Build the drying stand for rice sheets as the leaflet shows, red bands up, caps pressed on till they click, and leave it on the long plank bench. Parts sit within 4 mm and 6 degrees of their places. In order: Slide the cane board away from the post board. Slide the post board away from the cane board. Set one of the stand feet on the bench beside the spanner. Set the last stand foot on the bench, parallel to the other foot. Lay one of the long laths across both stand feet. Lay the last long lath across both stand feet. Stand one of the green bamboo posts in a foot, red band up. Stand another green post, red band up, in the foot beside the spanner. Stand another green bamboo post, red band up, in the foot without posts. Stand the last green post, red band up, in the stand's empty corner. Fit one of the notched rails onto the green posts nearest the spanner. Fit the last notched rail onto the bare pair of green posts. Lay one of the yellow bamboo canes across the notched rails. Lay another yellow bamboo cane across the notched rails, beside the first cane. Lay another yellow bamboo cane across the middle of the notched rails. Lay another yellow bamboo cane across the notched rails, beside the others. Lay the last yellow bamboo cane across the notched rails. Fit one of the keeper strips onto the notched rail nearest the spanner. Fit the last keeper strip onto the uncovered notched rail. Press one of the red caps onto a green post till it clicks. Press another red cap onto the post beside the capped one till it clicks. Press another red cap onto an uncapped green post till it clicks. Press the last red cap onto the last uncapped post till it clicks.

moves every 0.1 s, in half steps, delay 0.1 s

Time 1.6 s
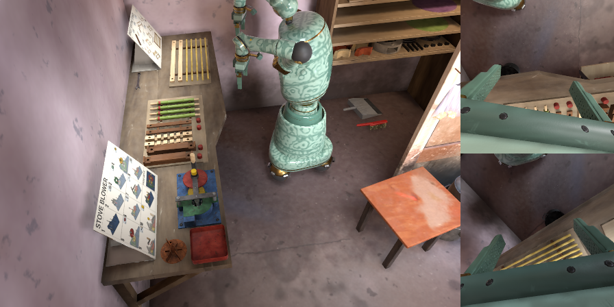C547 R504736699501600500474500403110e533693764 L505753608500600500473500404110e567693573

hold
R502496501 L502496501
R504486499e507486498 L502486501e505482505
R504474499e512472495 L502476499e508462508
R504464499499500502500e516462494 L504466499499500502500e508448508
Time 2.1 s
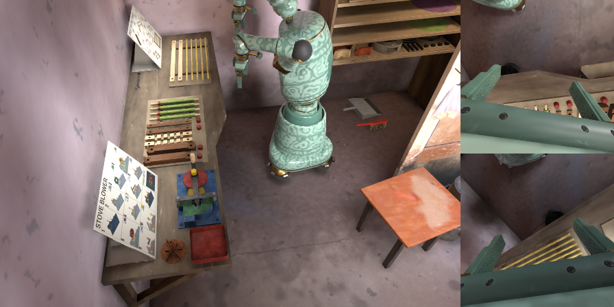C547 R504734699501600500474500403110e534692764 L505751609500600500473501404110e568692574

R504458499e517458492 L504458499e508442510
R502452501e519454491 L502450501e507440512
R502450501e520454489 L500448500e506444510
R502456501e515458489 L500458500e503452503
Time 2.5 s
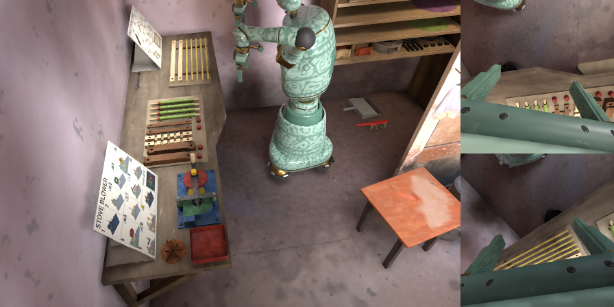C547 R505723699500600499474500404110e538682762 L505741608500600500473500404110e569679576

R500462500e513462491 L502464501e502456501
R500460500e513460491 L500460500e502454501
R502462501e512460493 L500460500e500454500
R502460501e512460493 L502460501e500454500
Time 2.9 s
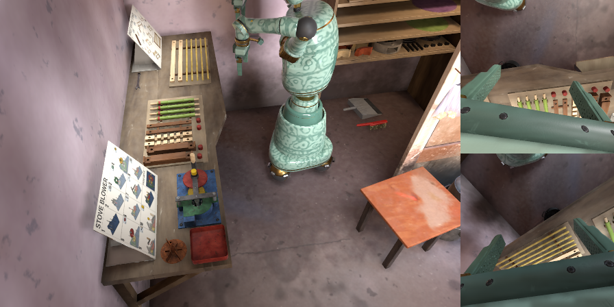C547 R505714699500600500474500403110e541673760 L505732608500600500473500404110e570669577

R500458500e513460491 L500458500e502454501
R500460500e513460491 L500460500e500456500
R500462500e510462492 L502462501e500458500
R500462500e510462492 L500462500e500458500
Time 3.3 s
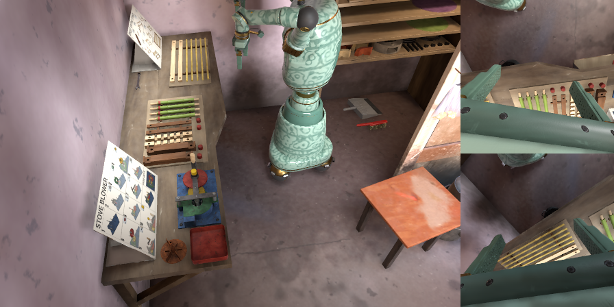C547 R505706699500600500474500404110e544664758 L505723608500600500473500404110e569658577

R500462500e510462492 L499462502e500458500
R500462500e510462492 L499462502e500458500
R502462501e510462494 L500462500e500458500
R499462502e508462494 L500462500e500458500
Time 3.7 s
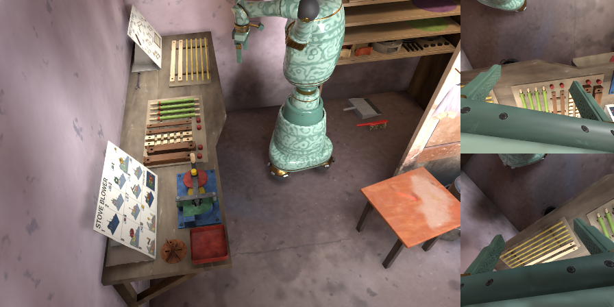C547 R504697699500600500474500403110e547655757 L505715608500600500473500404110e569649577

R499462502e508462494 L500462500e500458500
R500462500e508462494 L500462500e498458499
R500462500e506462493 L499462502e498458499
R499466502e506464493 L499466502500502500500e496460499
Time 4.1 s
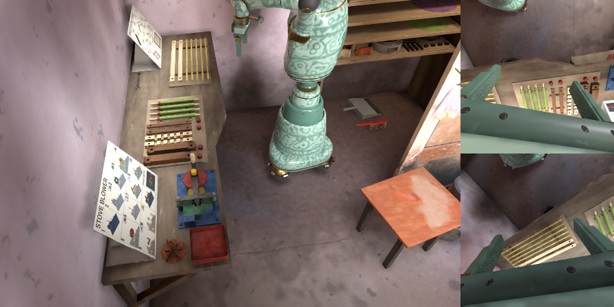C547 R504689699500600500474500403110e548647755 L505706608500600500473500404110e569639578

R499476502e503470497 L500476500e494464498
R500488500e501482498 L500486500500500500500e496478499
R498496499500500500500
hold
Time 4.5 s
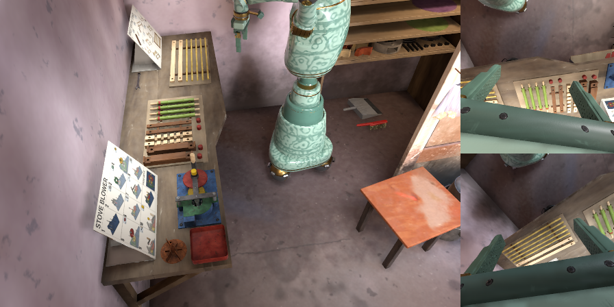C547 R504685699500600500474500404110e549641755 L505702608500600500473500404110e568632577

L500498500
hold
hold
B501501502
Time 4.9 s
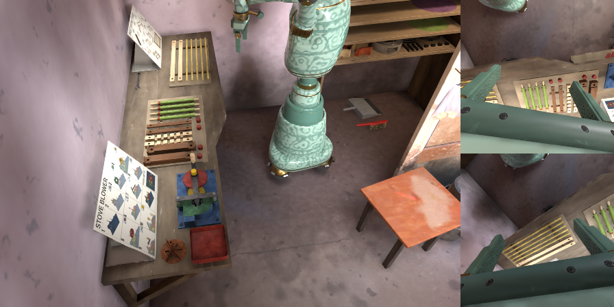C547 R504685699500600500474500404110e549641754 L505702608500600500473500404110e568632577

B503506508
B507513519
B512521530
R498500493 B515528540
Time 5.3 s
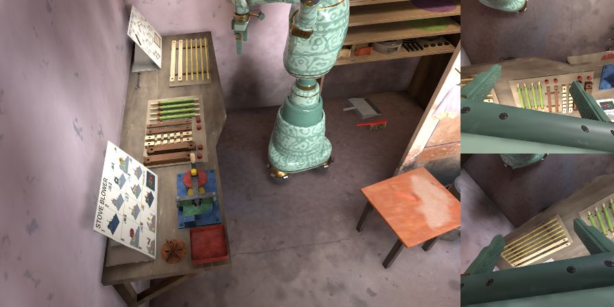C547 R500684692500600499478499403110e545641750 L505702602500600500477500403110e569632574

B518535549
B521540557
B523545563
B524548567
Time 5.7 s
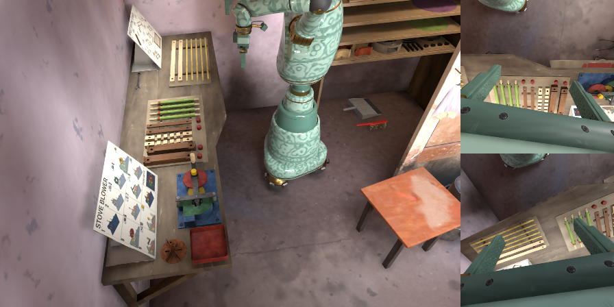C547 R488685661500600499494500400110e524641728 L507702572500600500493500400110e574632557

B525549569
B525549570
B525549568
B524546564
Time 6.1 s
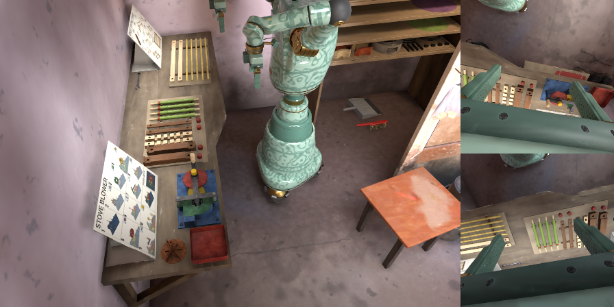C547 R480685617501600500515500401110e501641691 L517702535500600501514501401110e586632534

L502498501 B522542560
B519538553
B516531544
B513524534
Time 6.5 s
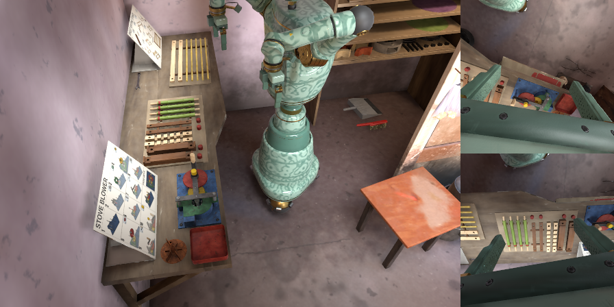C547 R480685580501600500532500405110e488641656 L531702506500600501531501405110e600632517

B510517524
B505509513
hold
hold
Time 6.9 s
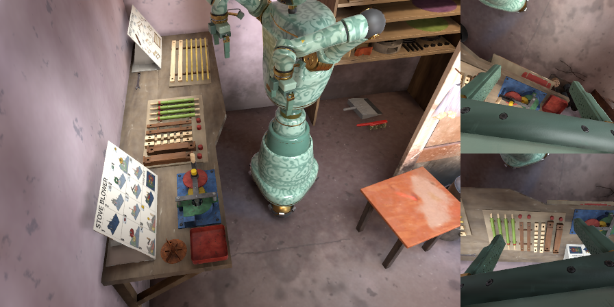C547 R482685567500600500538500407110e484641640 L538702496500600501537501407110e607632511

hold
hold
hold
hold
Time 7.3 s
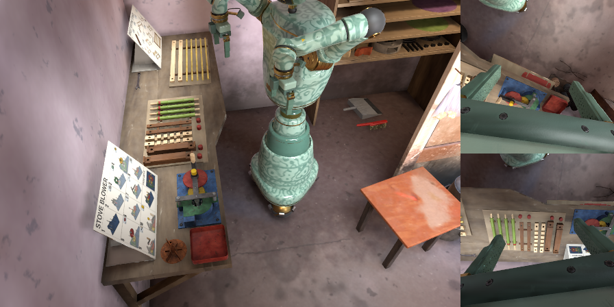C547 R482685568500600500538500407110e484641640 L538702497500600501537501407110e607632511

hold
R491516515499508498490
R480536526498516497500
R468554537498524494500
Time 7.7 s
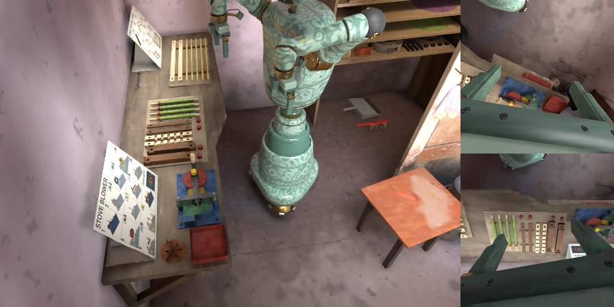C547 R481687570501600499534499406100e483641641 L538702497500600501537501407110e607632511

R461564548497530492500
R458570550495534491500
R458572550497534490500
R458574550496532488500
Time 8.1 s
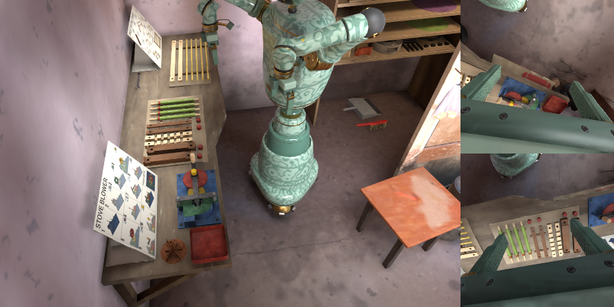C547 R472702580507600496511495401100e472650653 L538702497500600501537501407110e607632511

R458572550495532486500
R458572553493534488500
R457572556494532489500
R459572558494532489500
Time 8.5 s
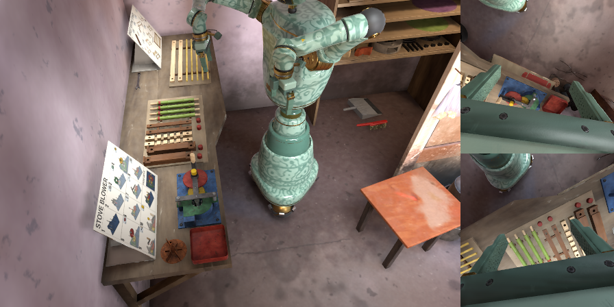C547 R462719592514598488484491402100e464662668 L538702497500600501537501407110e607632511

R459572558493534491500
R457570559493534491500
R458568560494532492500
R459568562495532494500
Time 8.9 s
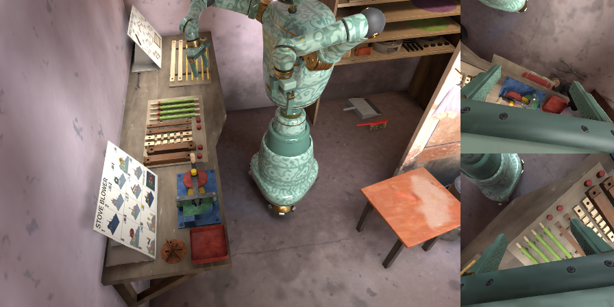C547 R453735605518596479459488410100e462675684 L538702497500600501537501407110e607632511

R461568563495534494500
R462566568496536495500
R462564572500536497500
R468564576503534498500
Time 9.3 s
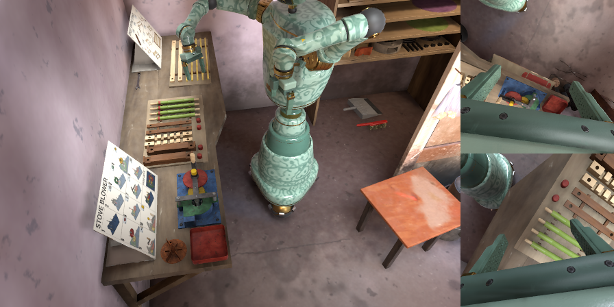C547 R444750619515595472436488424100e465685698 L538702497500600501537501407110e607632511

R469562577503534498500
R473560579504534499500
R475560582506534498500
R477558584506536498500
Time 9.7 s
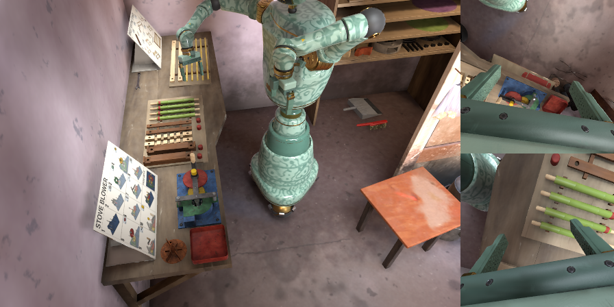C547 R437764637510595471418491443100e470691710 L538702497500600501537501407110e607632511

R479558584508536497500
R479558584508534497500e521512527
R478558586505534496500e517512522
R480556582504534495500
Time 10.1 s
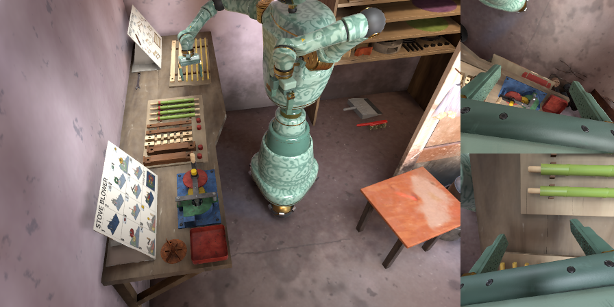C547 R432778656505596474406496468100e476695717 L538702497500600500537501407110e607632511

R480552576502532496500
R483542559500526497500
R489528541500518497500
R495514519
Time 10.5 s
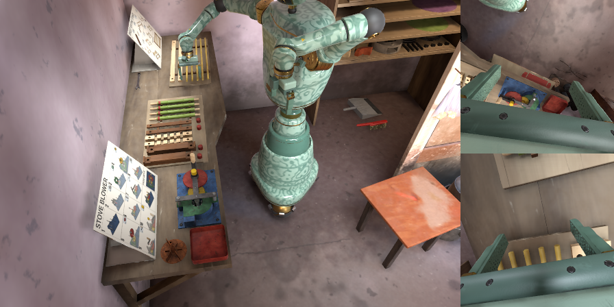C547 R428788671503596474401500489100e479699721 L538702497500600500537500407110e607632511

R498504504501502502500
hold
hold
R501498502
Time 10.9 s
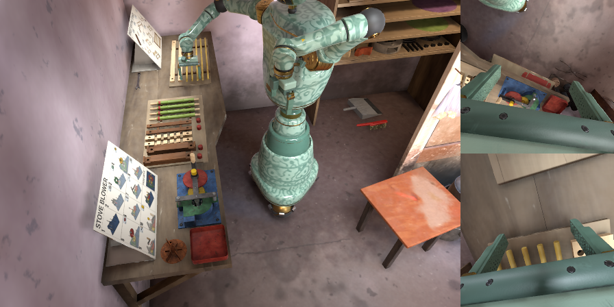C547 R428789672502597474400500491100e479700721 L538702497500600500537500407110e607632511

hold
E493501
E473502
E444504
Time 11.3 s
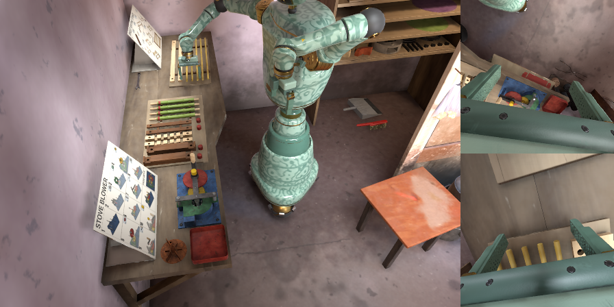C547 R428789672502597474400500491100e479700721 L538702497500600500537500407110e607632511

E412507
E383509
E363511
E352512
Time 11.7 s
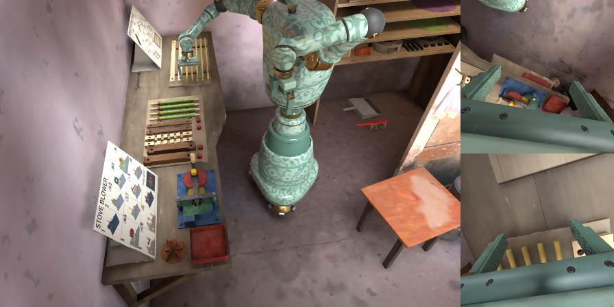C547 R428789672502597474400500491100e479700721 L538702497500600500537500407110e607632511

E352512
E363511
E384509
E413507
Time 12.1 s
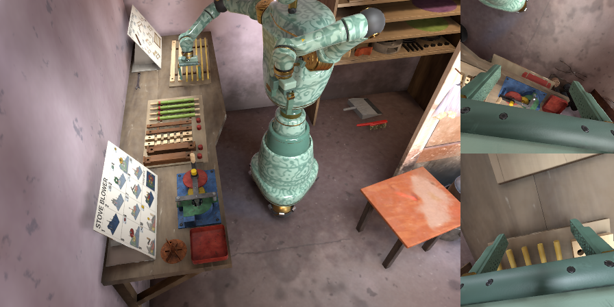C547 R428789672502597474400500491100e479700721 L538702497500600500537500407110e607632511

E447504
hold
hold
hold
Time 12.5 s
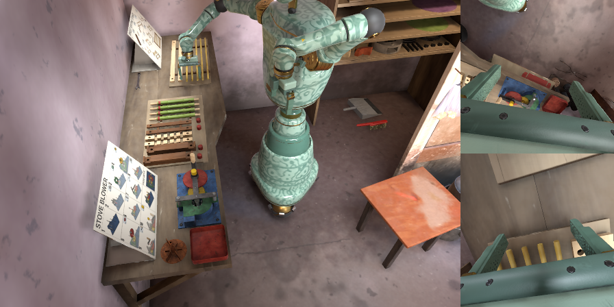C547 R428789672502597474400500491100e479700721 L538702497500600500537500407110e607632511

hold
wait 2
R502522499
R503544497
R501546497
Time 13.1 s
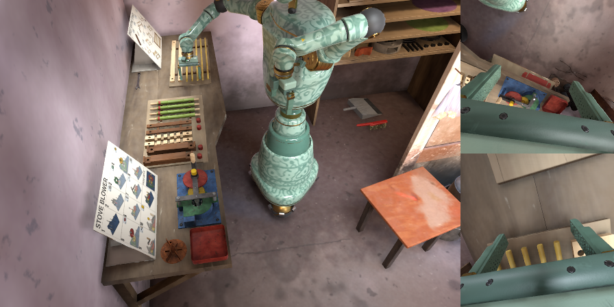C547 R428791672502597474400500491100e479701720 L538702497500600500537500407110e607632511

R500538500500498500500
R501530502
R502524504
R500514511
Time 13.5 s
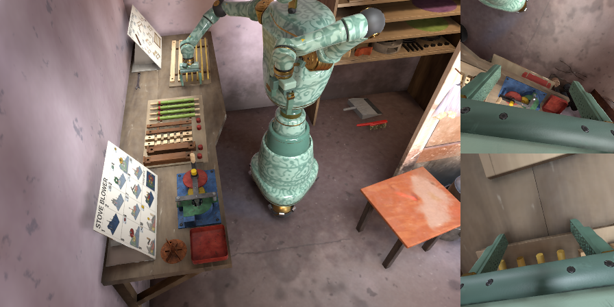C547 R428801672503597474400500490100e477705717 L538702497500600500537500407110e607632511

R498504516
R499498518
R497500525500500500500
R498500531
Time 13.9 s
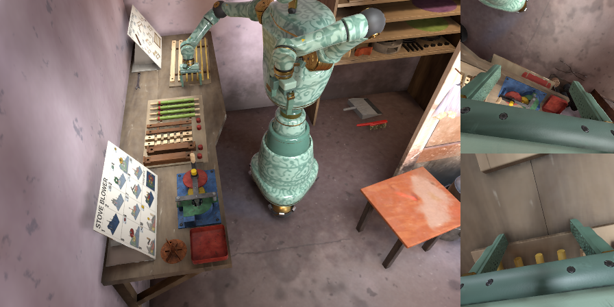C547 R428802674503597474400500491100e477706717 L538702497500600501537501407110e607632511

R496500534
R496500534
R498500531
R497500529
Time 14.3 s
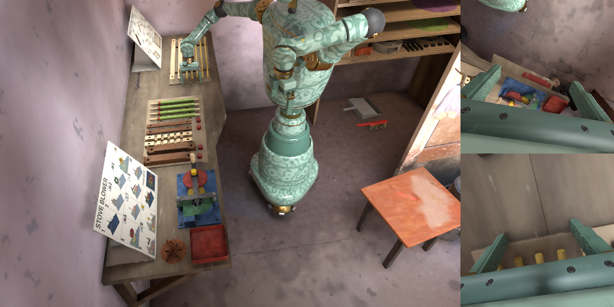C547 R427802680503596473400500490100e479706719 L538702497500600501537500407110e607632511

R497500529
R497500520
hold
R502496495
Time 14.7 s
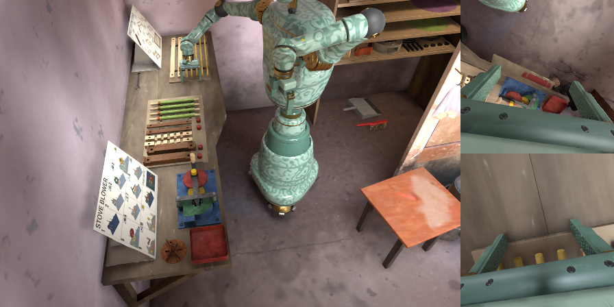C547 R427802685503596473400500490100e480706720 L538702497500600500537500407110e607632511

R502486488
R502462488
R501444493
R500444496
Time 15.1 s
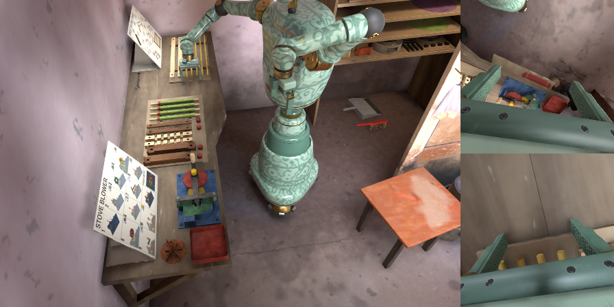C547 R427798683503597474400500491100e480704721 L537702497500600500537500407110e607632511

R501454497
R501474497
hold
hold
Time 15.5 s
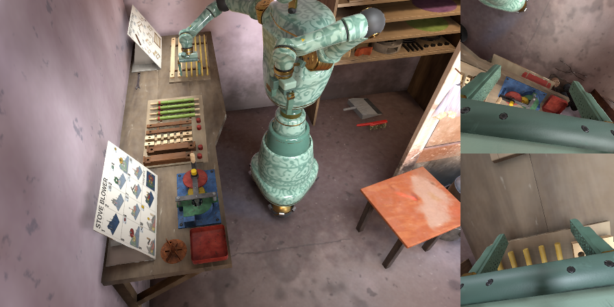C547 R427789682502597474400500491100e482700724 L538702497500600500537500407110e607632511

hold
R492496529506508500500
R484492556515514500500
R483490559515514500500e498488501
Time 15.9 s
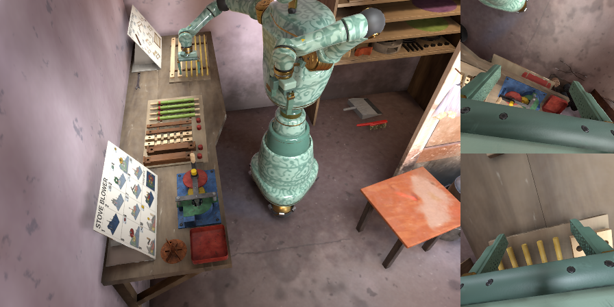C547 R426788687502597478400501495100e483700724 L538702497500600500537500407110e607632511

R483490550514512498500
R490494530509508501500
hold
hold
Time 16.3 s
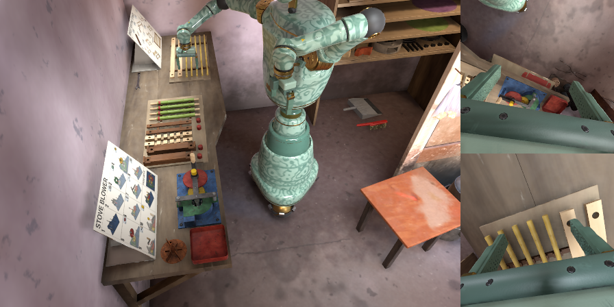C547 R423787695500599486400501502100e483698725 L538702497500600500537500407110e607632511

R500498500
B500501501
B501504510
B503510527
B505516543
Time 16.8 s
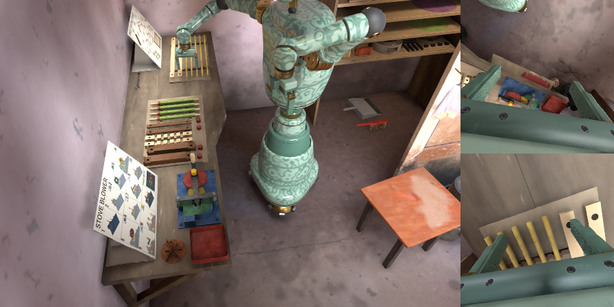C547 R422787693500599485400500501100e482698723 L539702496500600500538500408110e608632510

R502498493502500499500 B506520554
R501498497 B507522557
B506521555
B505517545
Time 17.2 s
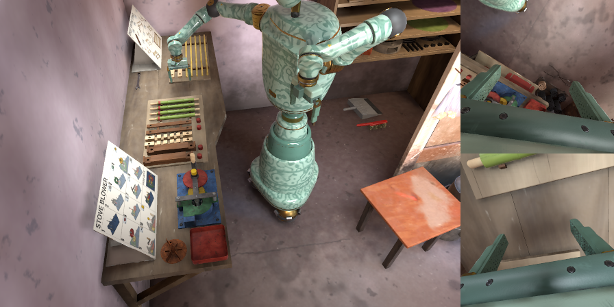C547 R413787659503599486401501485100e467698699 L559702483500600501552501415110e625632509

B504512530
hold
hold
hold
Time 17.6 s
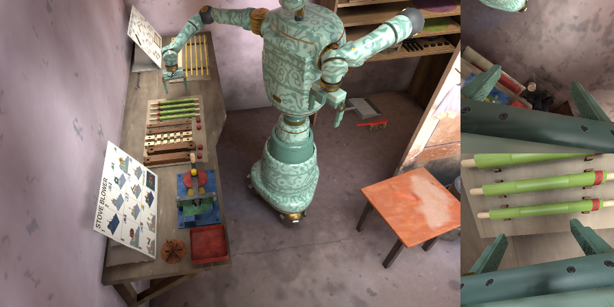C547 R411786639504599487403501476100e461698683 L573702477500600501560501420110e636632509

hold
hold
R495502511504504501500
R487506526510508503500
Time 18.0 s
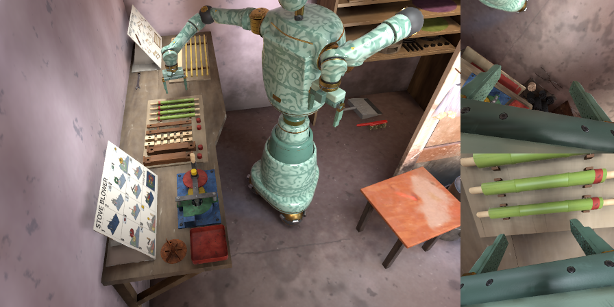C547 R411787639504599487403501476100e461698683 L573702477500600500560501420110e636632509

R478508533512512502500
R472510534515514504500
R476510531513512504500
R481506525510510503500
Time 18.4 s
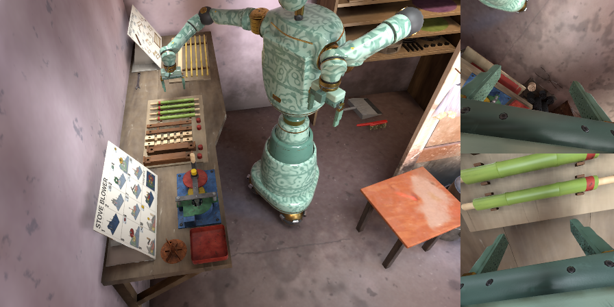C547 R406789646501600496401500485100e460698681 L573702478500600500560500420110e636632509

R490504515
hold
hold
R500498500
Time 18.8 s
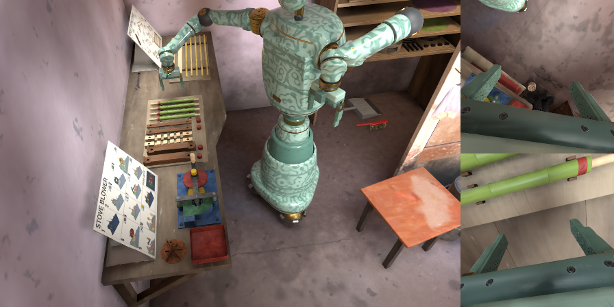C547 R403790649500600500401500489100e459699680 L573702478500600500560500420110e636632509

R500502500
R500522502
R500542502
R500546502
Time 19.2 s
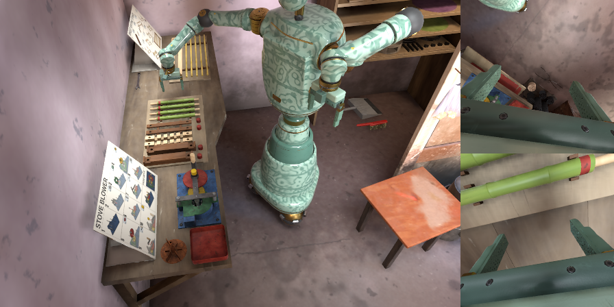C547 R403793650500600500401500489100e459700679 L573702478500600500560500420110e636632509

R500540502
R500534500
R500528500
R501516494
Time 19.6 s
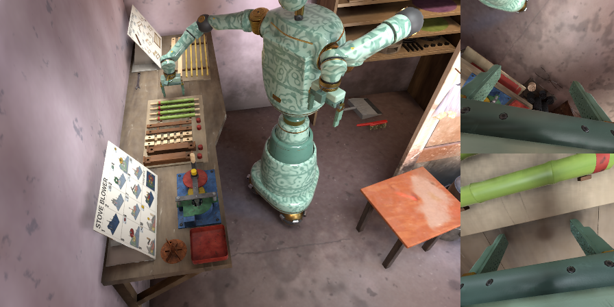C547 R403802650500600500401500489100e458705675 L573702478500600500560500420110e636632509

R501504488
R502500486500498500500
R504500483
R503500477
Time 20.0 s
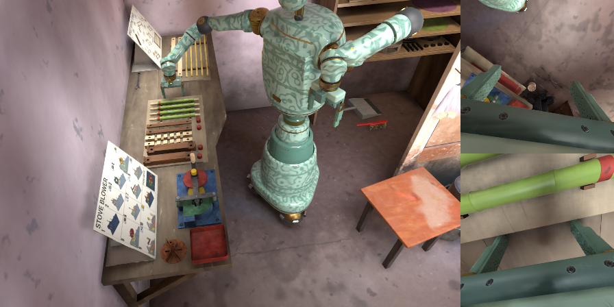C547 R404804648500600500401500489100e457707673 L573702478500600500560500420110e636632509

R506500465
R505498463
R504498467
R504498469
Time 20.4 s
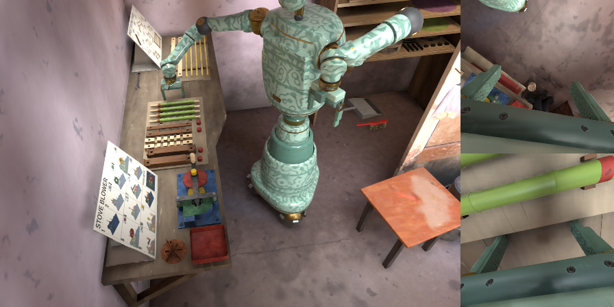C547 R404804643500600501401500489100e456707671 L573702478500600500560500420110e636632509

R504498471
R503498479
hold
R500494500
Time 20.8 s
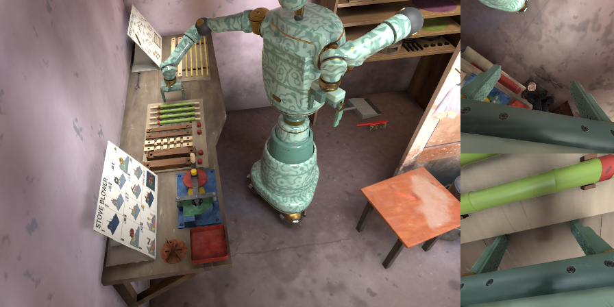C547 R405804639500600501401500489100e456707669 L573702478500600500560500420110e636632509

R499484508
R499462510
R501444510
R501444506
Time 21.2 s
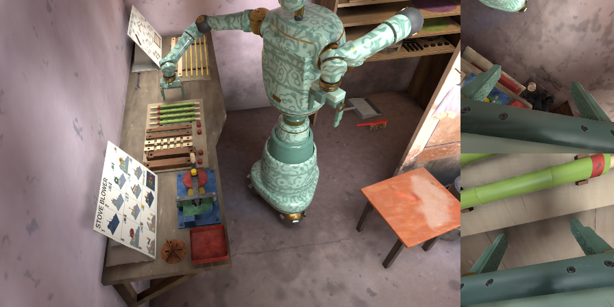C547 R404798640500600500401500488100e456704672 L573702477500600500560500420110e636632509

R500454504
R500474502
hold
hold
